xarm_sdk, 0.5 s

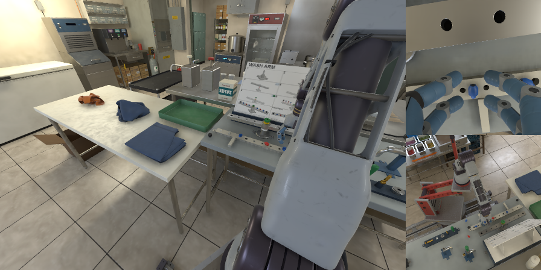R 549 -495 937, 0 0 -100, -92 -40 0, 27, tips 18 -21 147, 18 22 147, -18 21 147, -18 -22 146. Base. Head -31 37. Camera 289 145 1388, 69 -41 -60, -52 -86 0
arm.set_servo_cartesian([548.9, -494.8, 936.8, 179.9, -0.2, -66.5])
arm.set_gripper_position(181)
arm.move_thumb(18.5, -21.2, 146.7)
arm.move_index(18.4, 21.6, 146.8)
arm.move_middle(-18.4, 21.5, 146.8)
arm.move_ring(-18.4, -21.6, 146.4)
base.move(0.0, 0.0, 0.0)
head.move(-31.0, 36.9)

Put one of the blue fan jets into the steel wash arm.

arm.set_servo_cartesian([550.1, -495.1, 907.8, 179.9, -0.9, -66.9])
arm.set_gripper_position(152)
arm.move_thumb(18.5, -17.7, 146.7)
arm.move_index(18.4, 18.1, 146.8)
arm.move_middle(-18.4, 18.0, 146.8)
arm.move_ring(-18.4, -18.6, 146.4)
